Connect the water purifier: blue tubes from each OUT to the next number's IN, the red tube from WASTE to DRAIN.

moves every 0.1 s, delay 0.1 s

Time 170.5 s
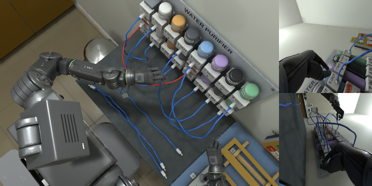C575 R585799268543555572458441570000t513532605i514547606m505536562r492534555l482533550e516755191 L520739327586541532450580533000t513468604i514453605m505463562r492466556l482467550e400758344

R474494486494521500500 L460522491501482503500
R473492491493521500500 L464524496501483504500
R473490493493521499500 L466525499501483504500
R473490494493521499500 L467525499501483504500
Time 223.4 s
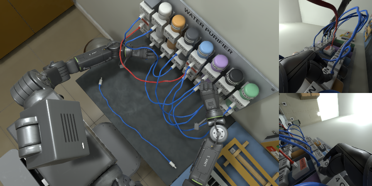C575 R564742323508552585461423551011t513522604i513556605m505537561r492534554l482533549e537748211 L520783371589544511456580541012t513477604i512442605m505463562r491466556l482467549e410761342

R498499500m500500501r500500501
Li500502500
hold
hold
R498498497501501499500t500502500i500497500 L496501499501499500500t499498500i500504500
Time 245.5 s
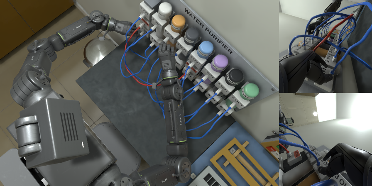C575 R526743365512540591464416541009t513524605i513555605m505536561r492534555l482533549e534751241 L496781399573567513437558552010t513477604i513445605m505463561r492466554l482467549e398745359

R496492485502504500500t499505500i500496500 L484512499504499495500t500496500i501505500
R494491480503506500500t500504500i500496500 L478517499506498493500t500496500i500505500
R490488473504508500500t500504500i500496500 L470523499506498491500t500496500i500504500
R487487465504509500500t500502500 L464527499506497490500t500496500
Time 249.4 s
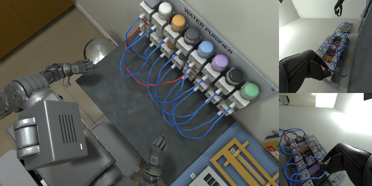C575 R523763272550537579481416551004t513527605i513552605m506536563r492534555l482533550e465743169 L445791362578545543441575530004t513472605i513449605m505463562r492466555l482468550e359748303

R496486487 L487486498
R497486488 L488487498i500497500
R498491492 L492491499
hold
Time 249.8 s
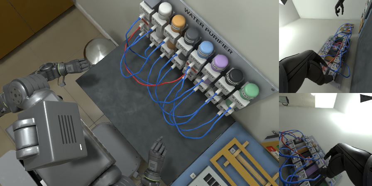C575 R522759268550537579481416551017t513519605i513560605m506536563r492534555l482533550e463738166 L441787361578545543441575530018t513482605i513440605m505463562r492466555l482468550e356745301

hold
hold
R501500500
hold
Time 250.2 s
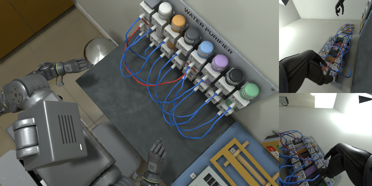C575 R522758267550537579481416551017t513518605i513560605m506536563r492534555l482533550e463737165 L440785361578544543441575530018t513482605i513439605m505463562r492466555l482468550e355744301

hold
hold
hold
hold
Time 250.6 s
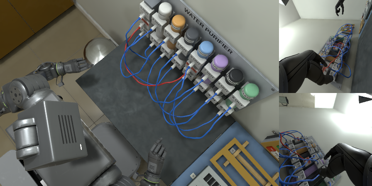C575 R522758267550537579481416551017t513518605i513560605m506536563r492534555l482533550e463737165 L440786361578544543441575530018t513482605i513439605m505463562r492466555l482468550e355744301

hold
hold
hold
hold
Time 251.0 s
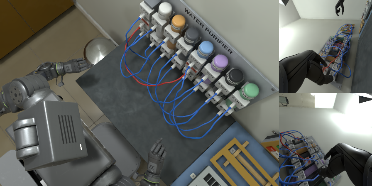C575 R522758267550537579481416551017t513518605i513560605m506536563r492534555l482533550e463737165 L440786361578544543441575530018t513482605i513439605m505463562r492466555l482468550e355744301

done
